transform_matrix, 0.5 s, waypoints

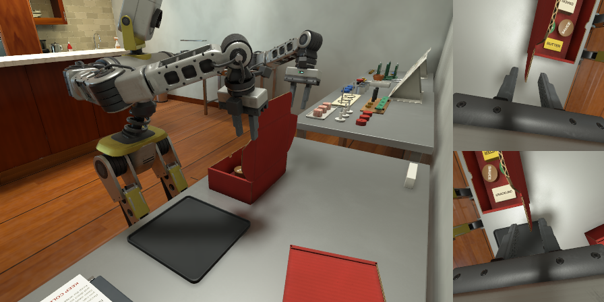R 567 -98 1052, -2 27 -96, 100 -1 -2, 34. L 570 231 1052, -2 -26 -97, -100 1 2, 35. Base. Camera 904 -662 1301, -53 74 -42, 82 57 -1
right matrix: 0.012 1.000 -0.018 0.567 0.964 -0.007 0.267 -0.098 0.267 -0.020 -0.964 1.052; gripper: 0.034
left matrix: -0.004 -1.000 -0.020 0.570 -0.966 0.009 -0.258 0.231 0.258 0.019 -0.966 1.052; gripper: 0.035
base: 0.000 0.000 0.000

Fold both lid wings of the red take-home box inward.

right matrix: 0.013 1.000 -0.016 0.567 0.964 -0.008 0.266 -0.087 0.266 -0.019 -0.964 1.016
left matrix: -0.004 -1.000 -0.020 0.571 -0.966 0.009 -0.258 0.222 0.258 0.019 -0.966 1.016
